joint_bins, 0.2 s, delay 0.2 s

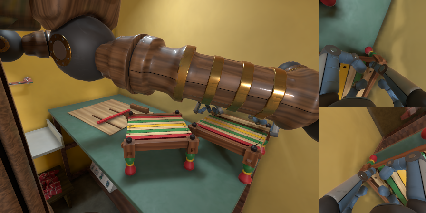R joints 82 82 -89 90 75 -75 -81, 687 -677 172, 30 -7 -95, 1 100 -7, 15, tips 0 0 179, 34 0 132, 0 34 132, -34 0 132. L joints -22 91 -105 55 73 -68 -42, 751 -375 171, 44 -8 -89, 54 82 19, 14, tips 0 -1 178, 34 0 132, 0 -34 132, -34 0 132. Torso joints 307. Base. Camera -127 -552 517, 80 47 -37, 52 -85 3

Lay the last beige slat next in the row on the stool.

128 127 127 128 127 129 128 1 128 128 128 128 128 128 128 128 128 128 128 128 128 127 128 127 127 129 128 0 128 128 128 128 128 128 128 128 128 128 128 128 128 128 128 128
